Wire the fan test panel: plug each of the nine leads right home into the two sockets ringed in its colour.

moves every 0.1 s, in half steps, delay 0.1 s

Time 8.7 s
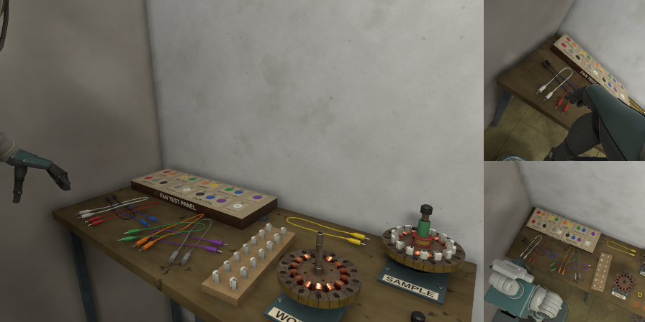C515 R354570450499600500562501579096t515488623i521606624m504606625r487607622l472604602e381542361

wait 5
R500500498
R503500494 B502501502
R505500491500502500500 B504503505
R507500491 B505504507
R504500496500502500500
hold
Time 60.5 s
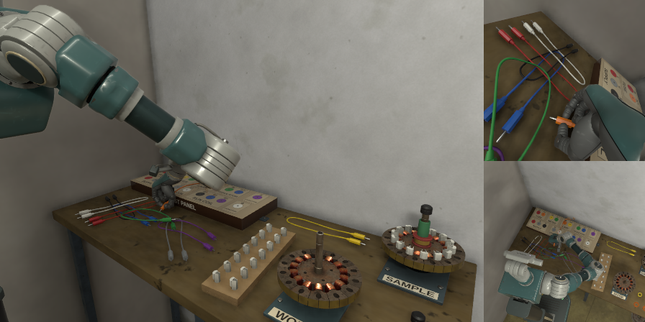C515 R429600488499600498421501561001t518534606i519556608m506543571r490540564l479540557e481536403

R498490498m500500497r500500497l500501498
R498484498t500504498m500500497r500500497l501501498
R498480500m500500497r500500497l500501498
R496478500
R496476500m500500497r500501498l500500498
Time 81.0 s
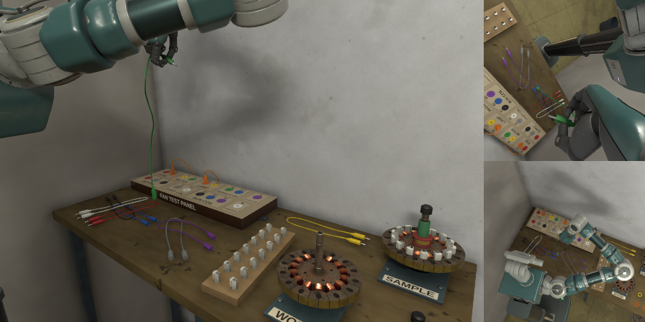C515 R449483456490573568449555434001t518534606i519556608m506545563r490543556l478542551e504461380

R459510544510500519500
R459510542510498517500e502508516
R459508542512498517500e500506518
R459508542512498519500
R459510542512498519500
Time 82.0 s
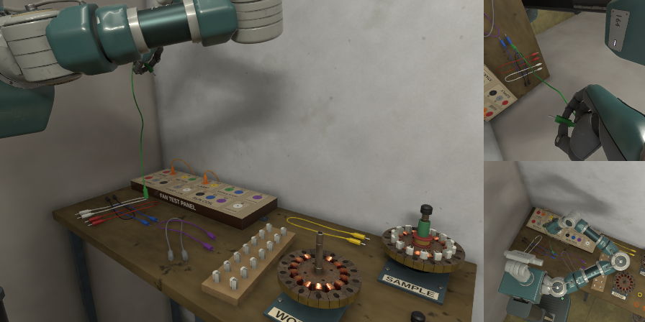C515 R429486479469551580433548444001t518534606i519556608m506545563r490543556l478542551e504467393

hold
hold
hold
hold
hold
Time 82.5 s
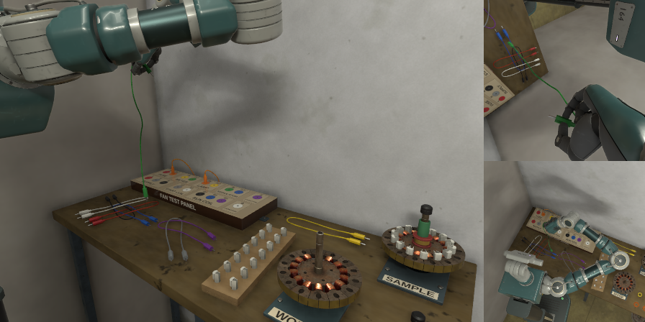C515 R428487480468549581432548444001t518534606i519556608m506545563r490543556l478542551e504466393

hold
hold
hold
hold
hold
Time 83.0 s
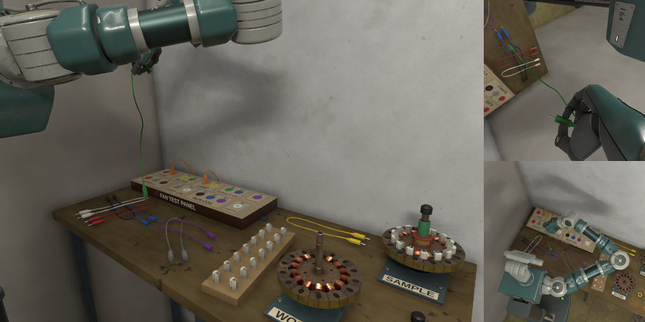C515 R428487480468549581432548444001t518534606i519556608m506545563r490543556l478542551e504466393

hold
hold
hold
hold
hold
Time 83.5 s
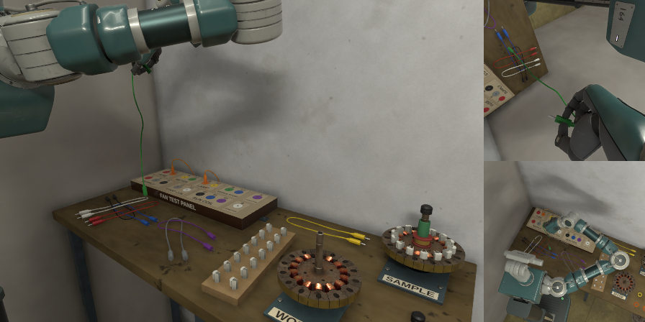C515 R428487480468549581432548444001t518534606i519556608m506545563r490543556l478542551e504466393

hold
hold
Rt501512493m500500499r500500499
hold
hold
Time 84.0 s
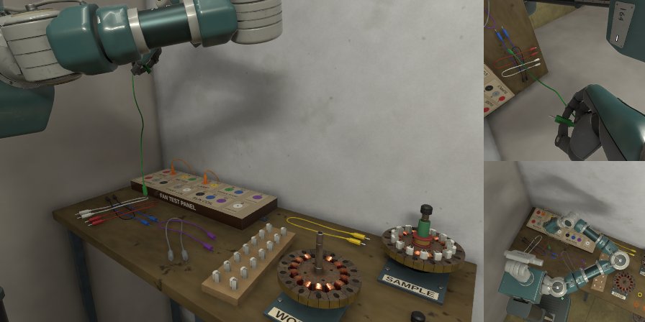C515 R428487480468549581432548444001t518534606i519556608m506545563r490543556l478542551e504466393

hold
hold
hold
hold
hold
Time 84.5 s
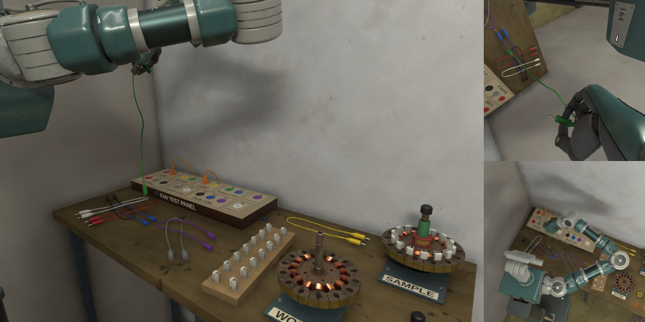C515 R428487480468549581432548444001t517534606i519556608m506545562r490543556l478542551e504466393

hold
hold
hold
hold
hold
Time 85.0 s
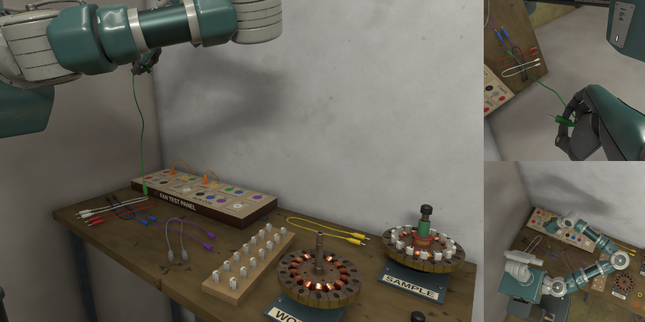C515 R428487480468549581432548444001t517534606i519556608m506545562r490543556l478542551e504466393

hold
hold
hold
hold
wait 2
R498512500498502504500
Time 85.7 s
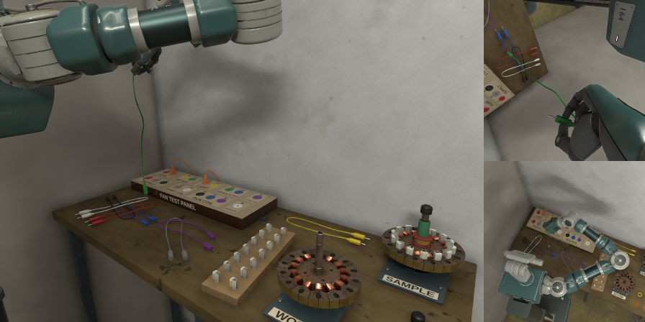C515 R428487480468549581432548444001t517534606i519556608m506545562r490543556l478542551e504466393

R498524500495504509500
R500538500494506513500
R502548500494506515500
R502552502494508517500
R500552502494508519500e507532477
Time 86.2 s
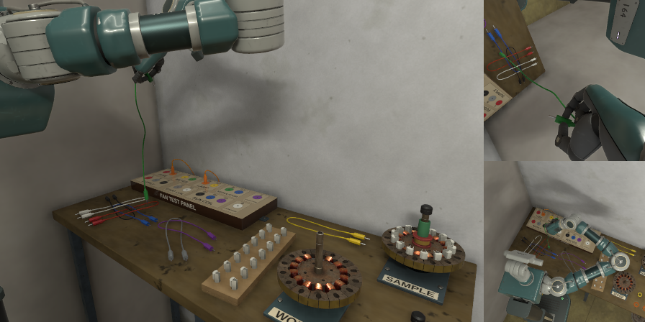C515 R429496481466549580425538445001t517534606i519556608m506545562r490543556l478542551e505474390

R502552502494510519500e505528476
R508550503496512518500
R525540511498518516500
R544530517500526514500
R556526522502532514500
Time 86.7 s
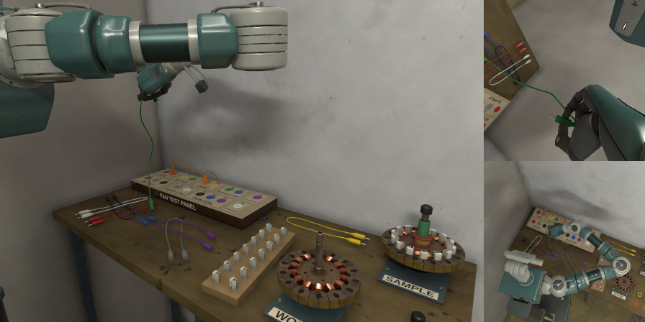C515 R434508483469546583414523455001t517534606i519556608m506545562r490543556l478542551e506481383

R562528523504534515500
R562530525505534513500
R560532525505534513500
R557544527505534513500e499512474
R553556526503536512500e498516486
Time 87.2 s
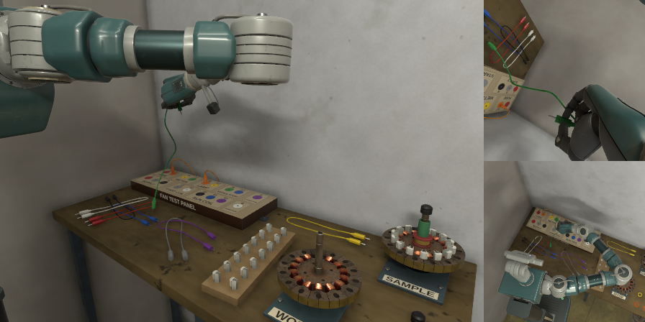C515 R451515489488541590402513482001t517534606i519556608m506545562r490543556l478542551e506485376

R551566528501536512500e496526496
R549572528499536512500e498528500
R547574527501536510500
R543576527501536510500
R541576529499536508500
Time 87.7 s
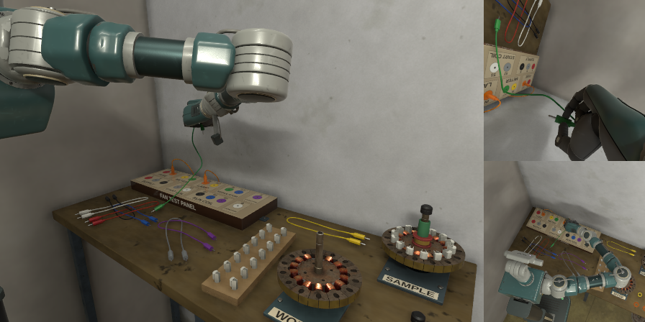C515 R468536498517540590402500518001t517534606i519556608m506545562r490543556l478542551e505494376

R541576529499538506500
R539576531499538506500
R537578528499536506500e488544533
R533578526499534506500
R528578521502530504500
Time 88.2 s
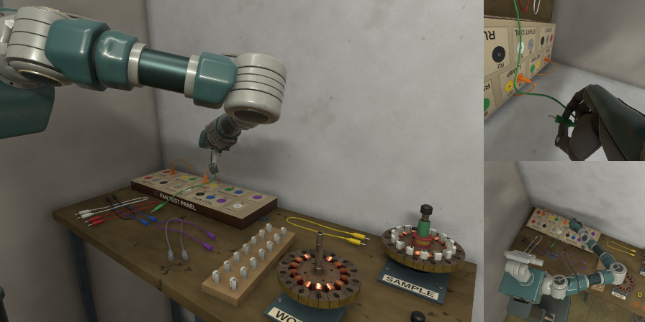C515 R481557505543543579413494550001t517534606i519556608m506545562r490543556l478542551e503504385

R518572516502520502500
R509566509500512502500
R502556502
R498542500
R496522500
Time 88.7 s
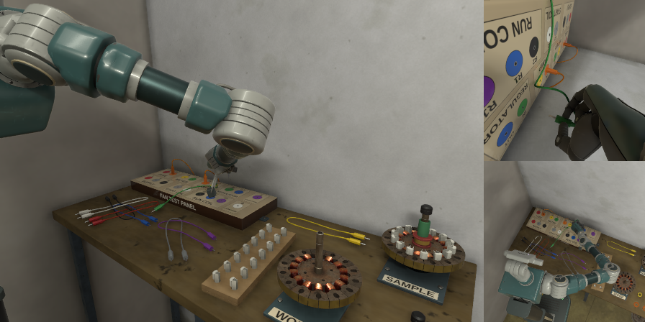C515 R486575508552544573421492561001t517534606i519556608m506545562r490543556l478542551e497517388

hold
hold
R496498500
R496500500
R496514500500500498500
R496526500498500496500
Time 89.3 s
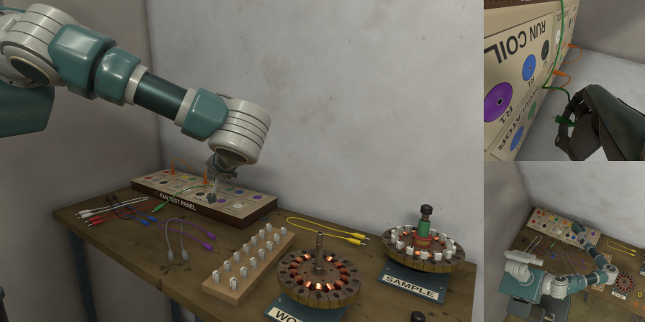C515 R486578508552544573421492561001t517534606i519556608m506545562r490543556l478542551e496519388

R496530500e488524503
R496524500498500498500e486526496
R494518499
R496512498
R494508497498500502500
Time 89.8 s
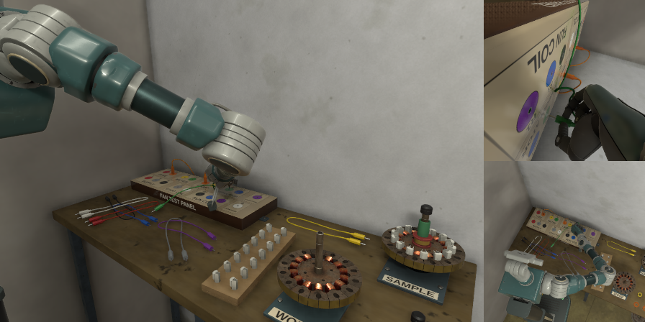C515 R486585508553544573421495561001t517534606i519556608m506545562r490543556l478542551e493525388

R494506497496500504500
R494504497491500505500
R494504497489500507500
hold
hold
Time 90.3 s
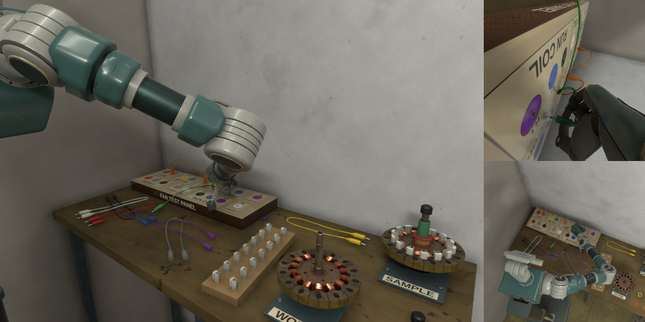C515 R486586508551550570421494561001t516535606i519556608m506545562r490543556l478542551e495521390

R496502496498500502500
hold
R496502498
R496504498t503514493i503486492m500500501
R496506496t504522487i505480485r500500501
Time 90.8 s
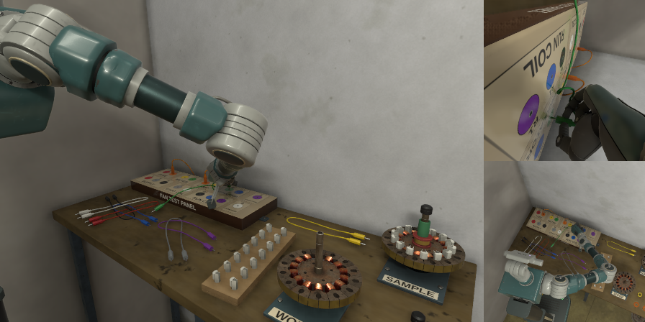C515 R486586508550551570421494561001t516535606i518556608m506545562r490543556l478542551e495520391

R497510492t505525484i506477482
R497514492t505525483i506476481
R497520492r500500499
R497520494t504525483
R497524492
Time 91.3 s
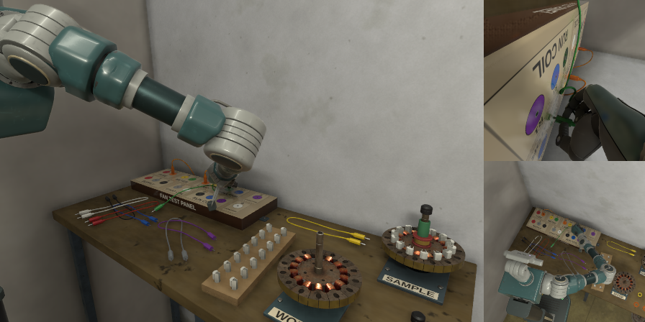C515 R486587508550551570421494561000t516536606i518557609m506545563r490543556l478542551e494523389

R497526492
R497528492
R499524492
hold
R499514494
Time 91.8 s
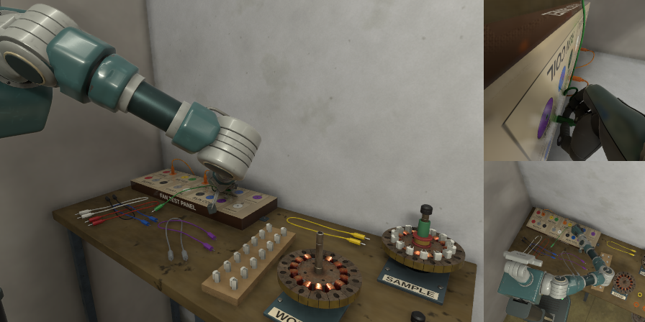C515 R486589507550551570421493561000t515536606i518557609m506545563r490543556l478542551e492526388

R497506494
R496500496
R494496495
hold
hold
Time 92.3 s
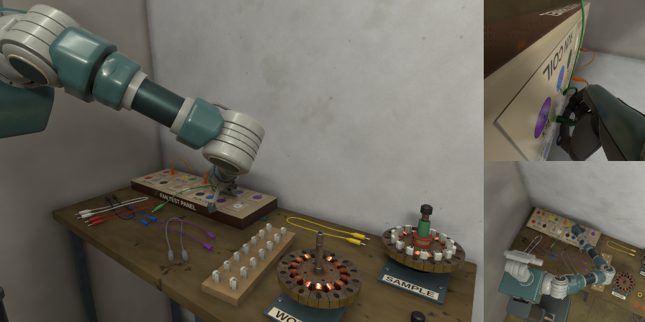C515 R486589508550552569421494561000t516536606i518557609m506545563r490543556l478542551e494523390

hold
R496500496t505523484i506477482r500500501
Rt503512493i503489491m500499504r500498503l501499503
Rt502498499i500503497m500498508r500499505l501497505
Rt501492501i499509498m500499507r500498505l501498504
Rt500490502i497509499m500500506l500499503
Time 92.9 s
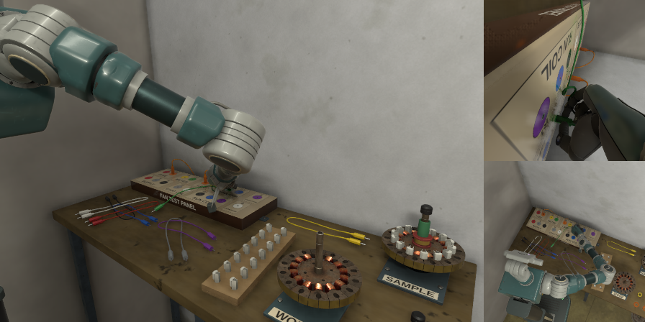C515 R486589507550551569421494561001t517535606i519559608m506543569r490541560l478539555e494523389

Ri498509500m500500504r500500502
Rt500498499r500500502l500500502
Ri499503500r500500502
Rt500501499r500500502l501500502
R494496499i499500501r500500502
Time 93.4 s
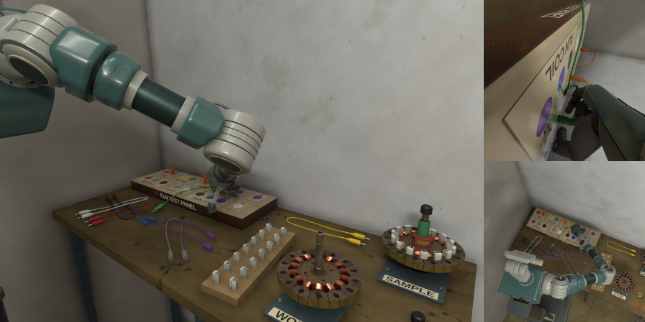C515 R486589507550552569421494561014t517528606i517569607m506543574r490541564l478539558e494523389

R491494495i499499501l501500502
R485492486l500500501
R482482480i500498500r500499501
R479468475498500502500
R480448478493500505500i500498500
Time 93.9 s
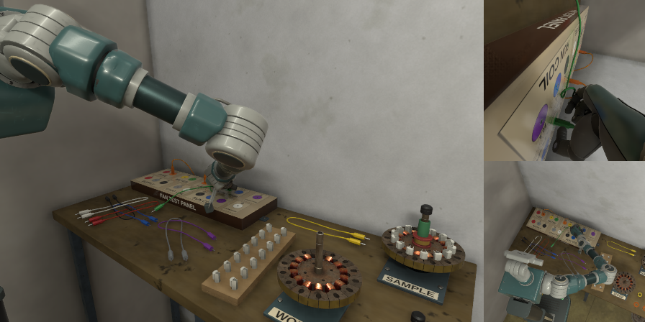C515 R483587504550552569421494561013t517528607i517567608m506543574r490540566l479539560e497517388

R485428486489500509500
R493426491487500509500
R495442493489500507500
R496466496e511448509
R498486498498500502500e505472507
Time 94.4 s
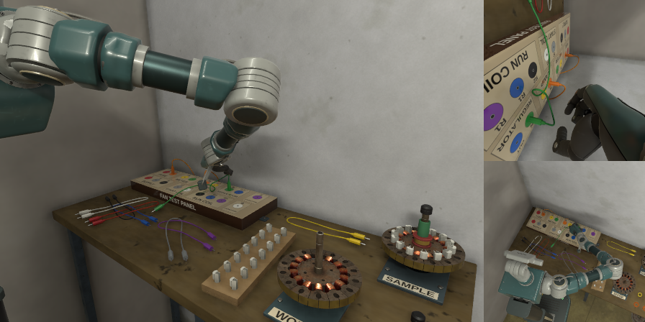C515 R480571501546561565422494562012t517528606i517566608m506543574r490540566l479539560e504497391

Re502492500
hold
R496498500
R494498499
R481496504500496504500
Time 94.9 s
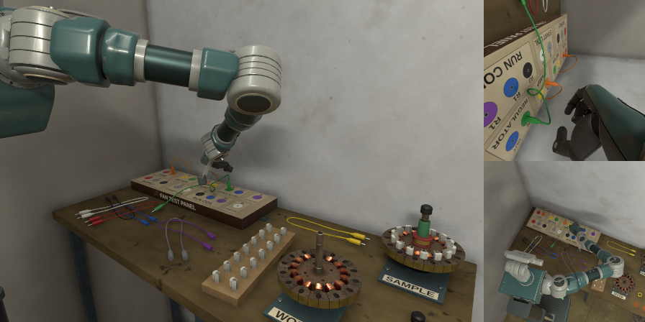C515 R481570501546561564422494562012t517528606i517566608m506543574r490540566l479539560e504496392

R460490512501490508500
R435484519504484515500
R411480522506478519500
R391474522503472525500
R373466520503466528500
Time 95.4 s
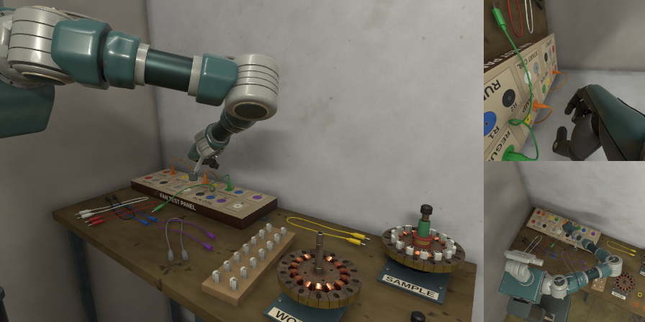C515 R461566506525565572414480548012t517528606i517566608m506543574r490540566l479539560e502501396

R362462513501464530500
R355458502497460530500e477552524
R358454492495460528500e471562523
R369458483489462523500e466570518
R384460477486464521500e460574516
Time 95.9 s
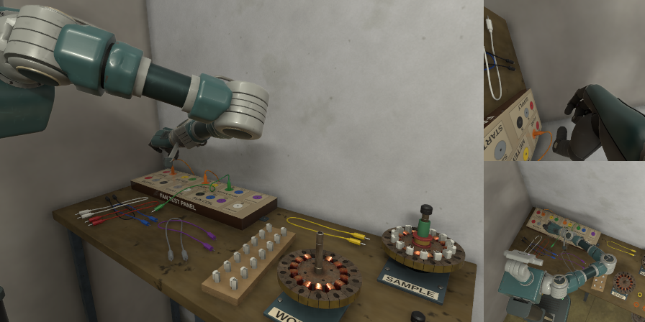C515 R423556506482568571411458517012t517528606i517566608m506543574r490540566l479539560e496514403

R404466475482470516500e454578513
R426474478479480510500e451578509
R452480480475490503500e447576504
R477488485472500499500e444572498
R501500492468510498500e442568493
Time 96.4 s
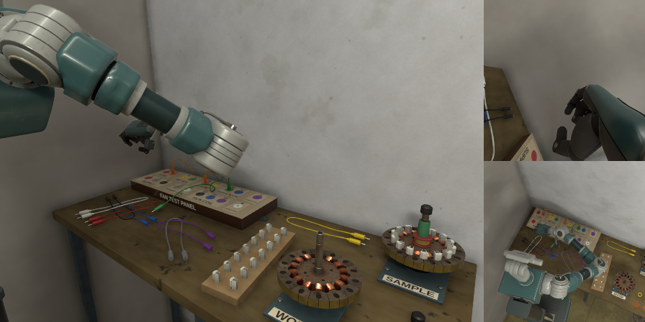C515 R406550500466579551412454513012t517528606i517566608m506543574r490540566l479539560e483534405

R521508494466522496500e441564489
R539516494462530496500e441560485
R549522493462536496500e442552483
R555528490462540498500e444546482
R558530484462542500500e448540482
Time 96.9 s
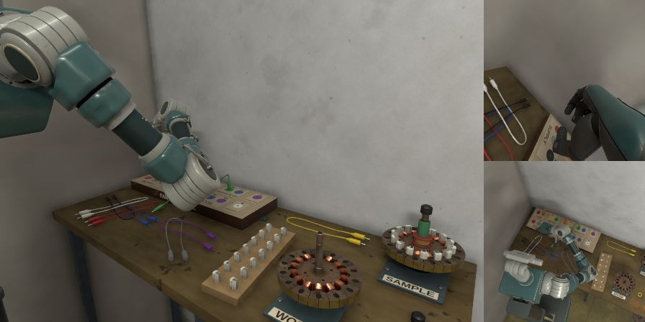C515 R417556497478593529421465550012t517528606i517566608m506543574r490540566l479539560e467549401

R557530480464542500500e454534483
R551530480468538500500e461526486
R543526479472532501500e469518488
R532520482478526500500e475514491
R520514486486518498500e485508494
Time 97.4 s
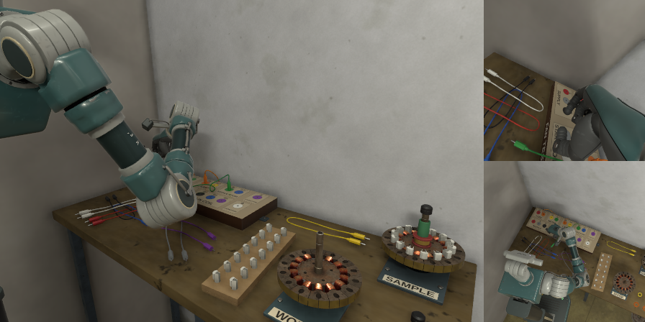C515 R431564491482598508443483580012t517528606i517566608m506543574r490540566l479539560e457556396

R507506493492508499500e492504497
hold
hold
hold
hold
R498514500
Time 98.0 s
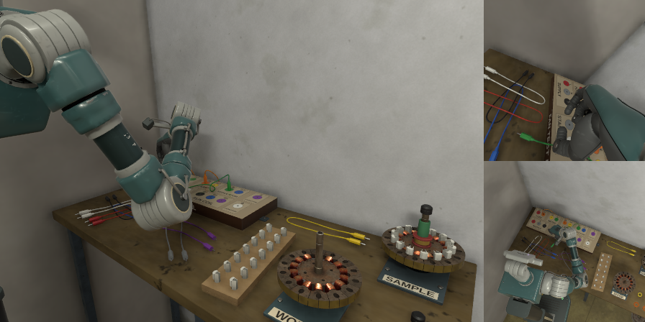C515 R432565490482598505446486583012t517528606i517566608m506543574r490540566l479539560e456556396

R498530500
R496540498
R496544498
R496546500
R498546500
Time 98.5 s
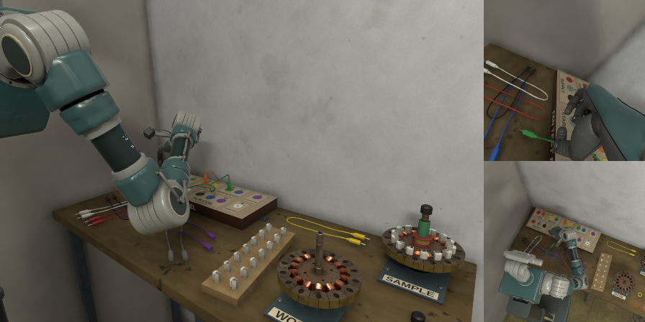C515 R432574490482598505445486583012t517528606i517566608m506543574r490540566l479539560e454558392

R498546500502500500500
R498548498
R496546500
R496546500
R496542500
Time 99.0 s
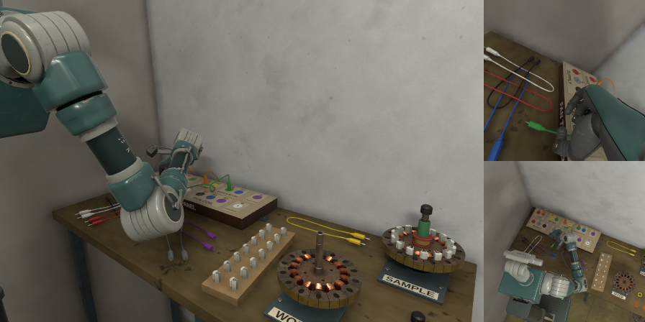C515 R432586490482598505446485583012t517528606i517566608m506543574r490540566l479539560e452559389

R498534500
R498518500
hold
hold
R491500495498502496500e490504499
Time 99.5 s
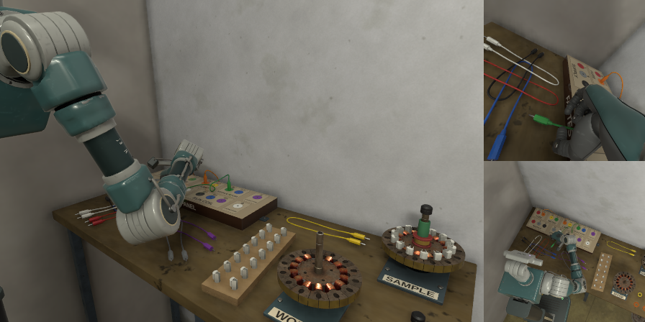C515 R432592490482598506446485583012t517528606i517566608m506543574r490540566l479539560e451560389

R481502490495504493500
R470504482491506489500
R462506478489508487500
R466508480489508489500
R476512485491506491500
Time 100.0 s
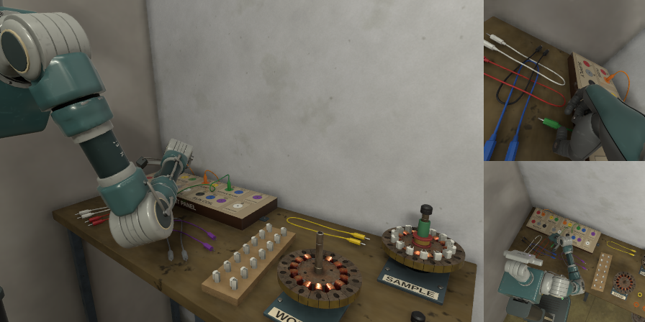C515 R426594486490599500449495586012t517528606i517566608m506543574r490540566l479539560e446561387

R489516495494504495500
R498520500
R504522502
R504520502
R504516502
